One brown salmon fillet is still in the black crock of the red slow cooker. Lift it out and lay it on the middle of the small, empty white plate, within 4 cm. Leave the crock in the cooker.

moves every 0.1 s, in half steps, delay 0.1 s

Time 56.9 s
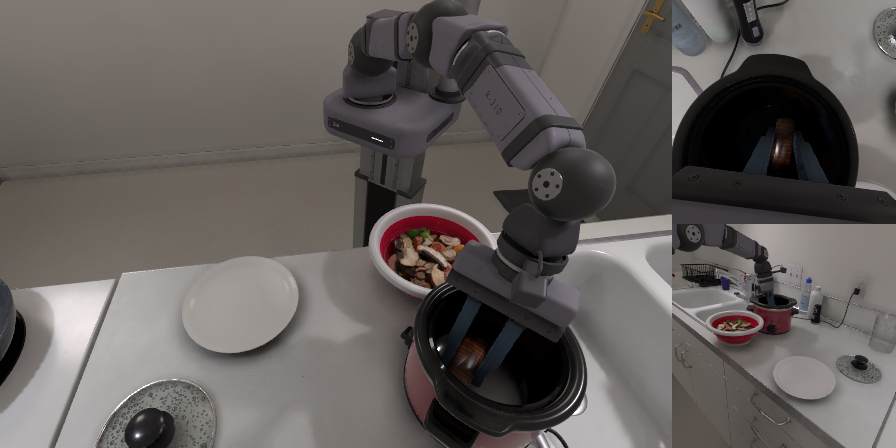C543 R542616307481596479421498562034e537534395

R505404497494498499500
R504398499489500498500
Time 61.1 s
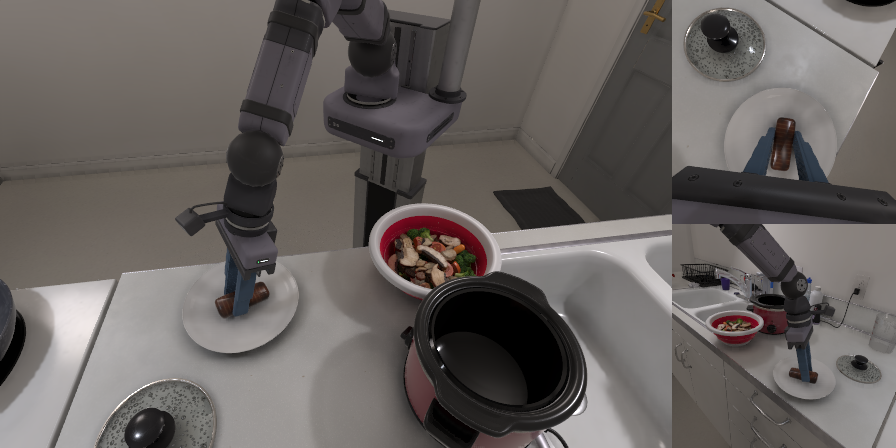C543 R455629341474596489448496585034e497517407

R500502500500500500526
hold
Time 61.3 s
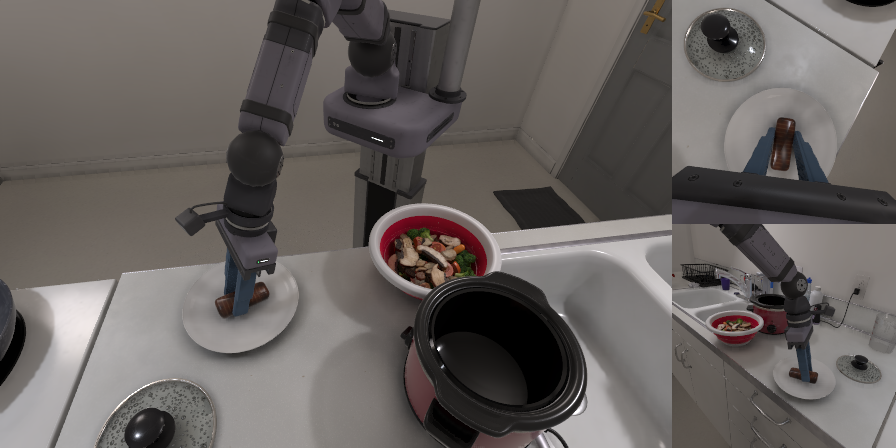C543 R455629341474596489448496585042e497517407

hold
hold
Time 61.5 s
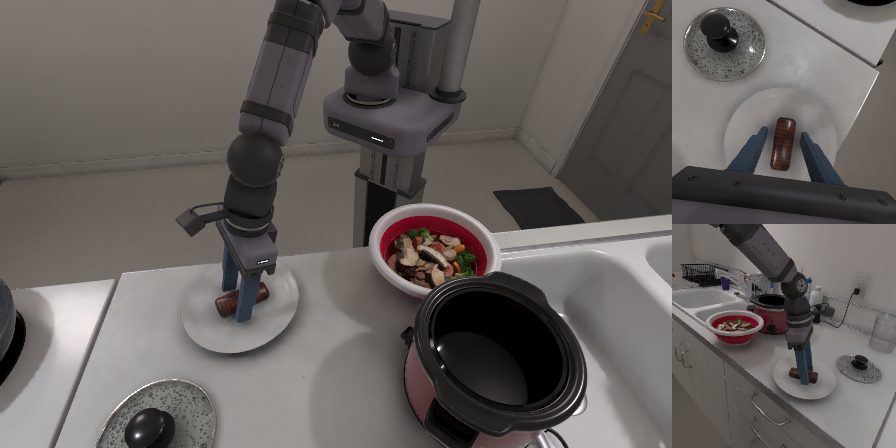C543 R455629341474596489448496585060e497517407

R500490500
R500474500
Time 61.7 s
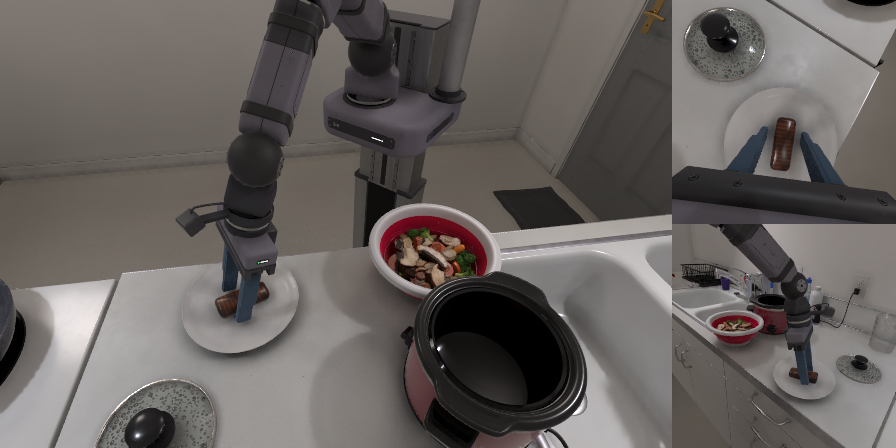C543 R455629341474596489448496585060e497517407

R501448504494500499540
R504420509485498499500
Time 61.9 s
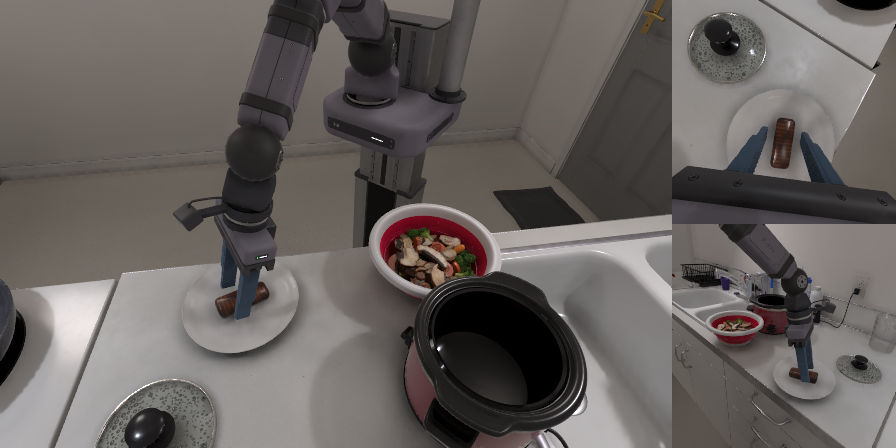C543 R455625341474596488448496585060e497516408

R507406515477496498540
R510406520469496500529
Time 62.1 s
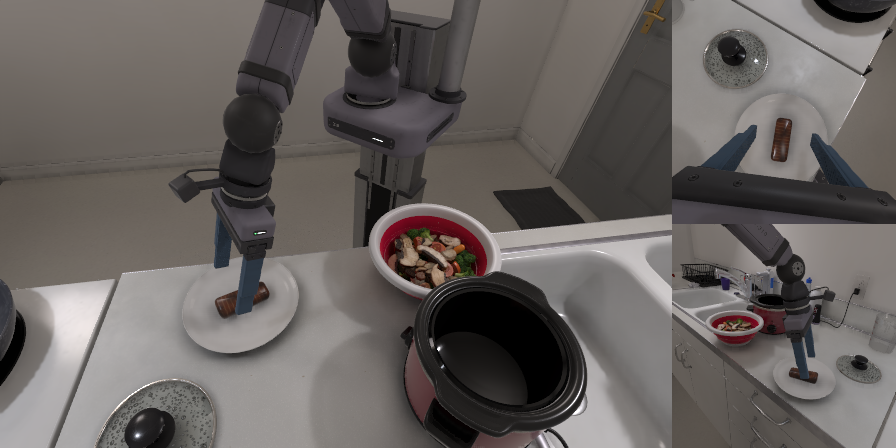C543 R456613343475594479447505584108e500505418

R511424522467496500500
R510442520469496498500
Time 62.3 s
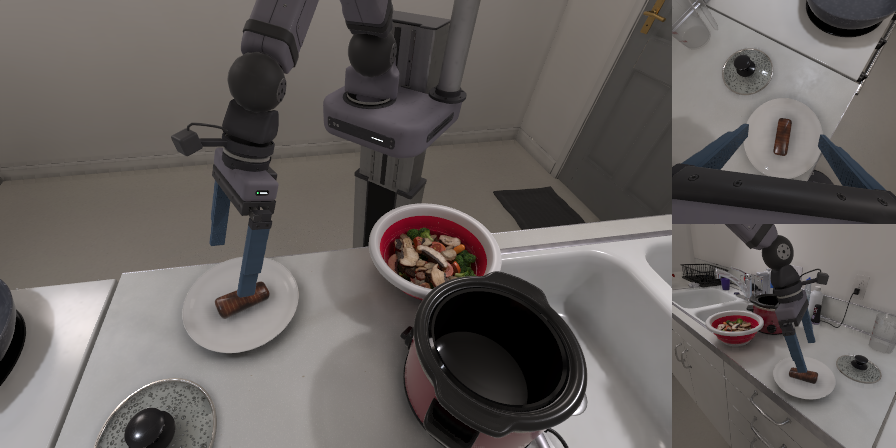C543 R457606345475592469446513583128e501501423

R507460515475496499500
R504474511484498499500
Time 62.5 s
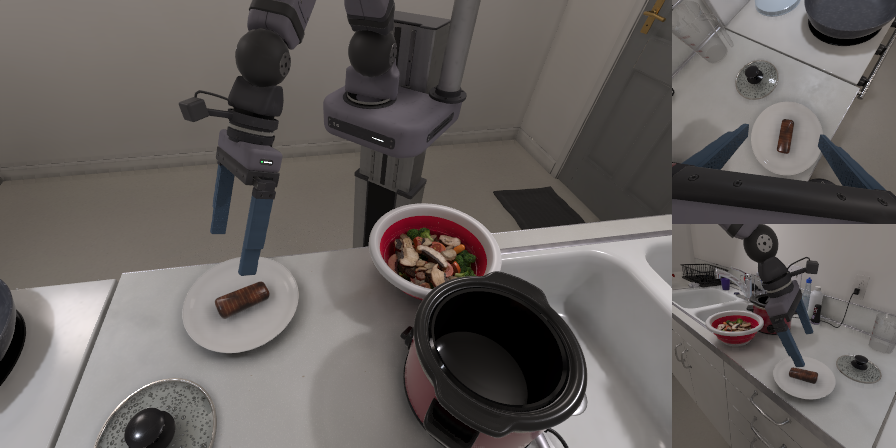C543 R458599347476587457444524579128e504495434

R503488505492500500500
hold
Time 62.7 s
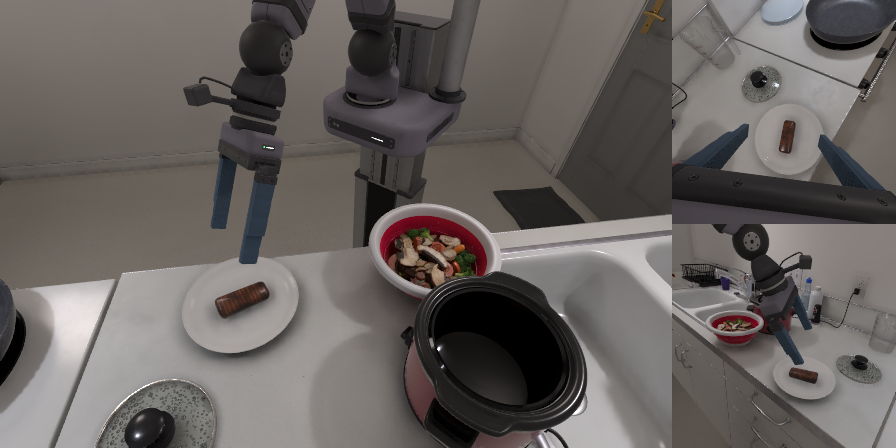C543 R458598348476585454444527578128e505494436

hold
hold
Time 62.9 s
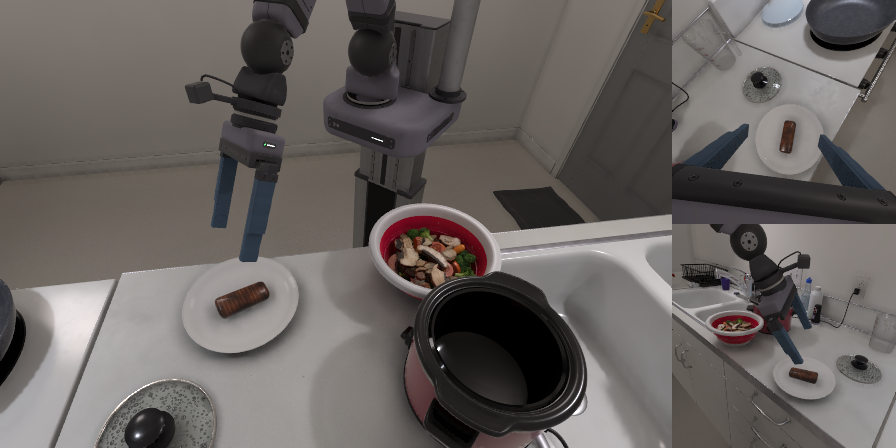C543 R458598348476585454444527578128e505494436

R500500500
hold
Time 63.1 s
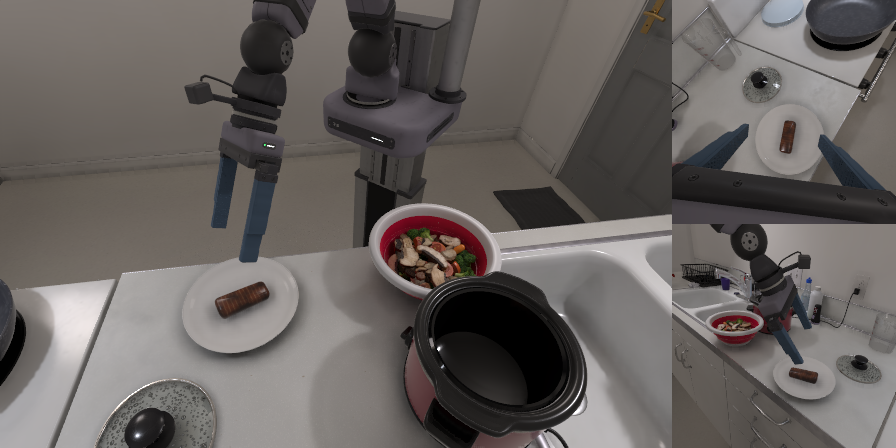C543 R458598348476585454444527579128e505494436

hold
hold
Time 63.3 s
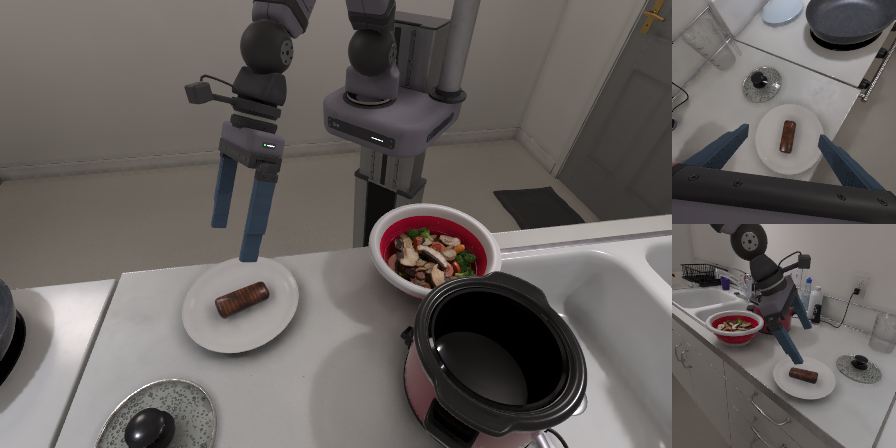C543 R458598348476585454444527579128e505494436

hold
hold
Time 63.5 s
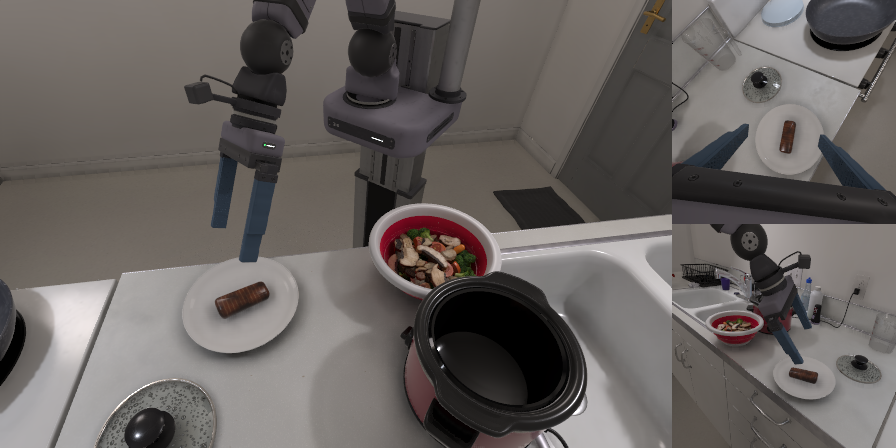C543 R458598348476585454444527579128e505494436

hold
hold
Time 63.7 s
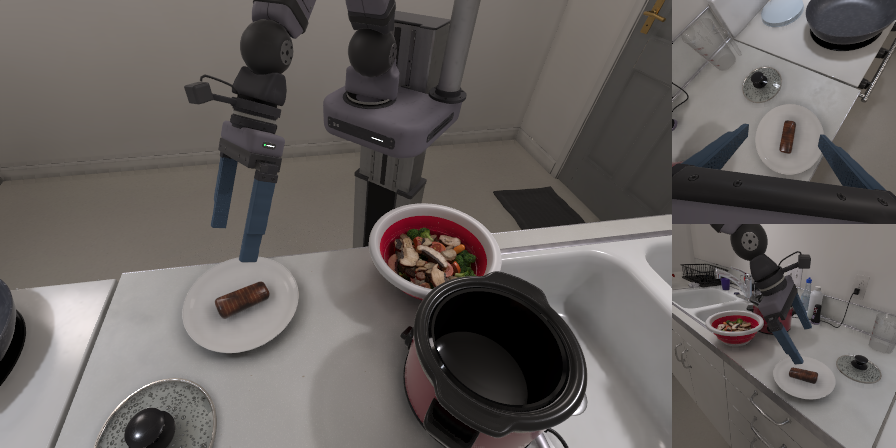C543 R458598348476585454444527579128e505494436

done
